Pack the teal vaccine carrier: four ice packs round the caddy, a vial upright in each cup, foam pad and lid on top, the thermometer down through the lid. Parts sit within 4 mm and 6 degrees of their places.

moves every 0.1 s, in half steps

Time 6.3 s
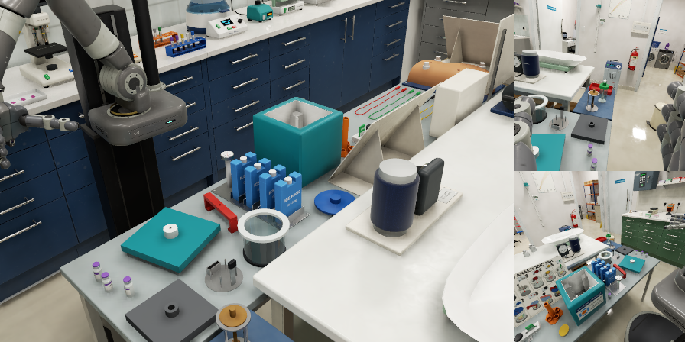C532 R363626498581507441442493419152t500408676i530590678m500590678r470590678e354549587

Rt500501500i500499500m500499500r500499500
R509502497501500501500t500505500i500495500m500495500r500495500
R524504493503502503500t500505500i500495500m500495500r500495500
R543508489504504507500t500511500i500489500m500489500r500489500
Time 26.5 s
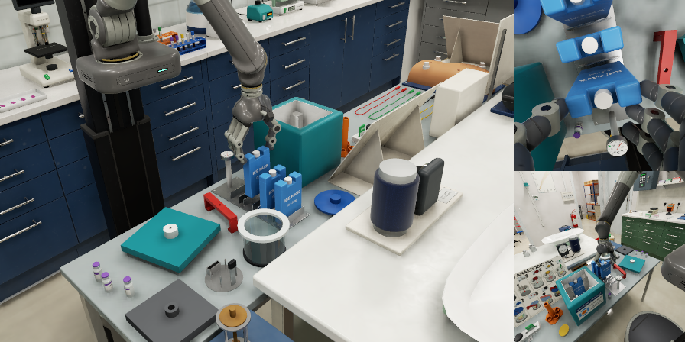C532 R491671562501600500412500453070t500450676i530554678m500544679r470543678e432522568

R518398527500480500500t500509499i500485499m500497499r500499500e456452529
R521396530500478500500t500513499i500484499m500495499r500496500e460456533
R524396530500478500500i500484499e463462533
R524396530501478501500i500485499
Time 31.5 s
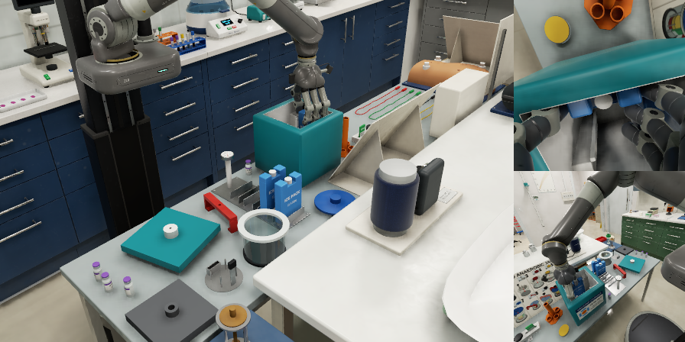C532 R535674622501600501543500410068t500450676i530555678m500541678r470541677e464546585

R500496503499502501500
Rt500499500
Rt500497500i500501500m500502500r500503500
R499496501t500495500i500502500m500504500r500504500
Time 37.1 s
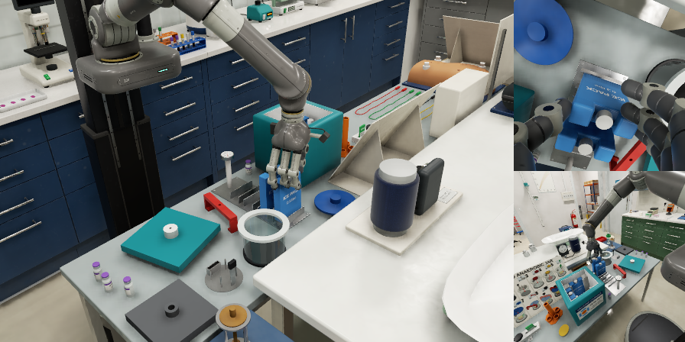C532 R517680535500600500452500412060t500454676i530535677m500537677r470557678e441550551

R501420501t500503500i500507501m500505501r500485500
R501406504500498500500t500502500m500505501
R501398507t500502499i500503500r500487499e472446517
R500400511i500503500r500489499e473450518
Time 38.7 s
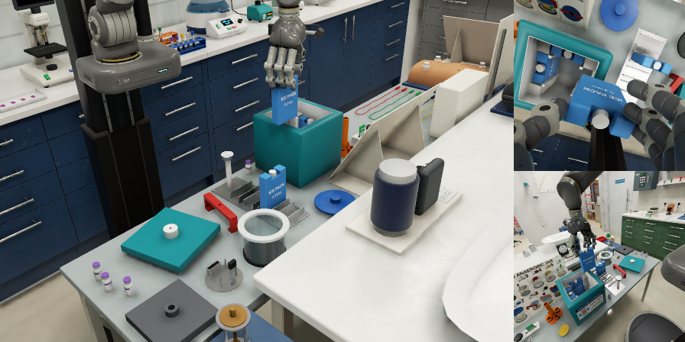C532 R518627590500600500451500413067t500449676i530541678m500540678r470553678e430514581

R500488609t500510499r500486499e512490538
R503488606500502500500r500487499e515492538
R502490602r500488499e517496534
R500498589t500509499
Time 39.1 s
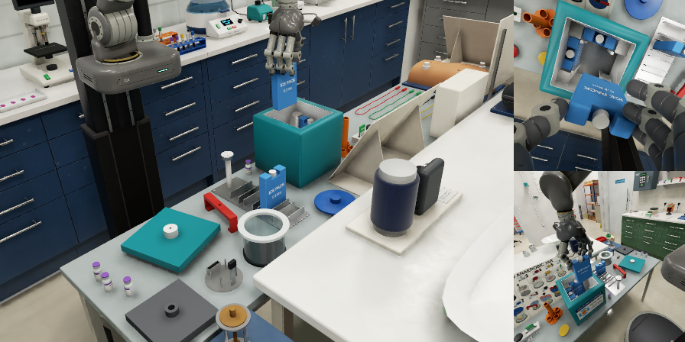C532 R519626613501600499450500413066t500450676i530540678m500539678r470553678e433512589

R499508571t500508499
R499516548
R501516530t500507499i500501500m500501500r500489499
R500508514
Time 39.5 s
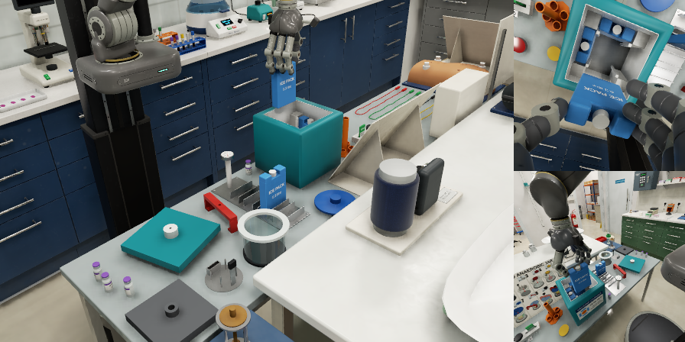C532 R520629623500600500451500413066t500450676i530540678m500539678r470553678e437513593

hold
R499498499
Rt500508499r500488499
Ri500499500
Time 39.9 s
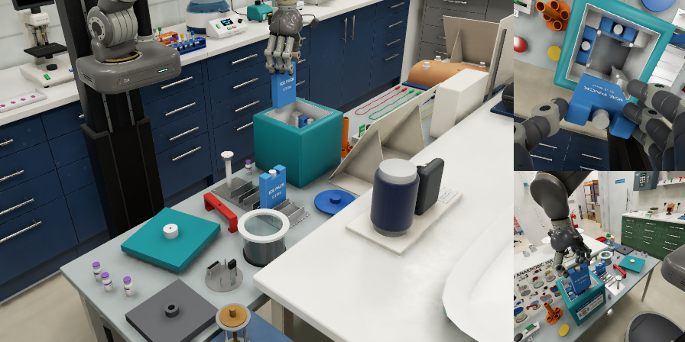C532 R520629623501600500451500413067t500450676i530541678m500540678r470553678e437513593

hold
R499504499
R499514499
R499526499501500501500
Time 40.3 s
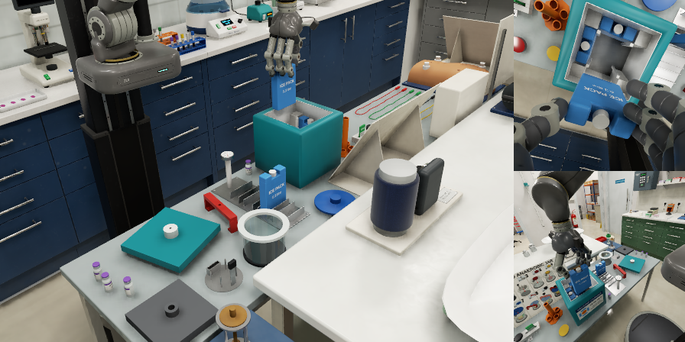C532 R519632622500600500451500413067t500450676i530540678m500540678r470553678e438514593

R497534500
R496538501
R497538503
R497536503
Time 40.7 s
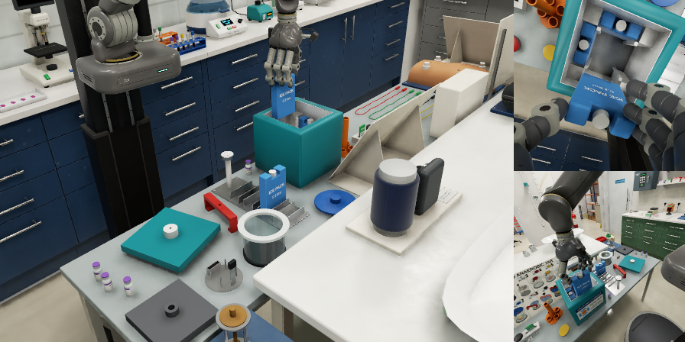C532 R519641623500600500451500413067t500450676i530540678m500540678r470553678e442517592

R500534500
R499538499
R497546500e523522492
R499558501e528528492
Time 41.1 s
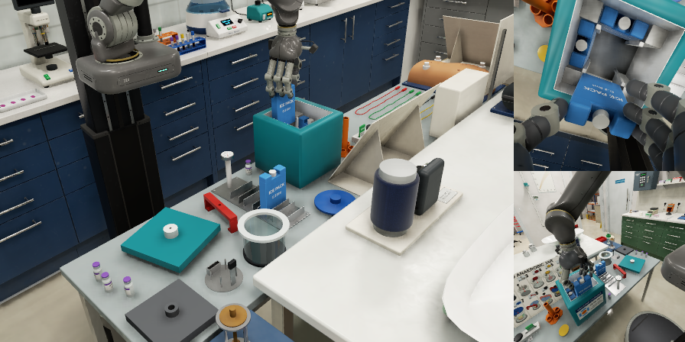C532 R519651623500600500451500413067t500450676i530540678m500540678r470553678e446521591

R500568500e534534495
R500570500e534536498
R499568501t500507500i500501500r500489499e533534499
R499558501e528532500
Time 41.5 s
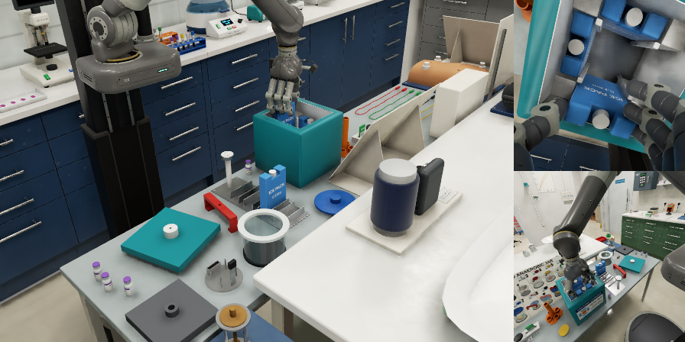C532 R519667623500600500451500413067t500450676i530540678m500540678r470553678e454529590

R499548499
R500534500t500508499
R499518499t500509499i500499500m500499500r500487499
R497506500
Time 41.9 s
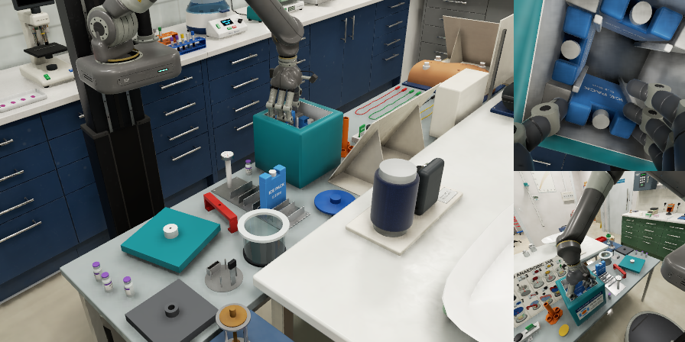C532 R519674623500600500450500413067t500450676i530541678m500540678r470553678e458534590

Rr500488499
R499498501t500508499
hold
Rt500507499i500501500m500501500
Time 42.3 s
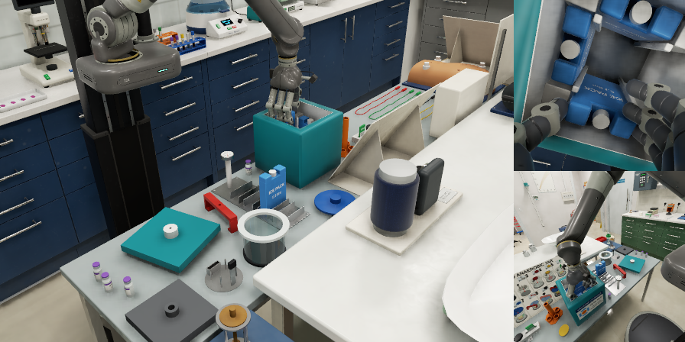C532 R519674623500600500450500413066t500450676i530540678m500539678r470554678e458534590

R499500501t500504500r500494500
Rt500499500i500499500m500499500r500499500
R499498501i500501500m500501500r500501500
Rt500499500
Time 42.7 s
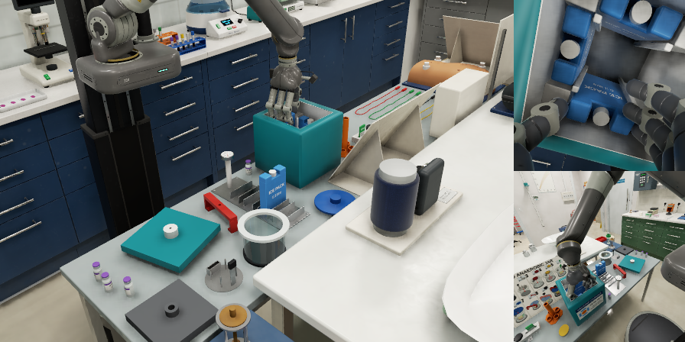C532 R519674623500600500450500413067t500449676i530540678m500540678r470555678e458534590

Rt500499500i500502500m500502500r500501500
R500498500t500497500i500503500m500503500r500502500
Rt500494500i500504500m500504500
Rt500494500r500499500
R499498499t500494500r500497500
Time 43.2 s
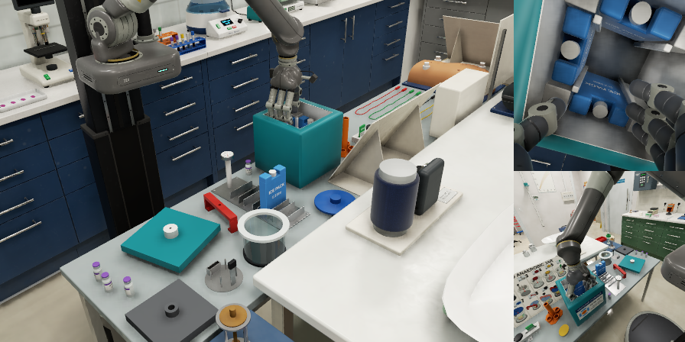C532 R519673623500600500450500413076t500445676i530544678m500544677r470555678e458534590

Rr500495500
hold
R500490500
R500476500
R500458500t500492499i500513500m500514500r500506500
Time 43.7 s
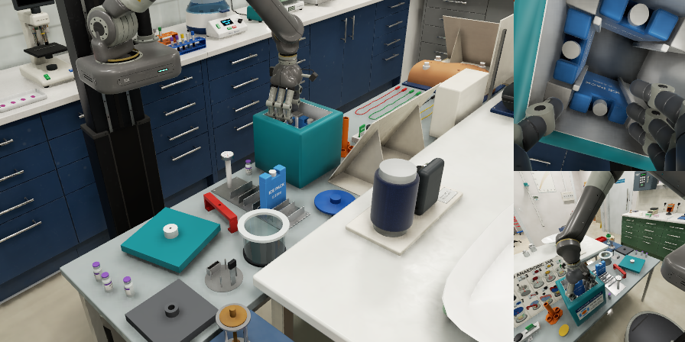C532 R519671623500600501451500413078t500442676i530545678m500544677r470552678e457532590

R500440497t500496500
R497436489i500512500m500512500r500506500
R496444476t500501500i500505500e466472485
R493460456t500501500e469480474
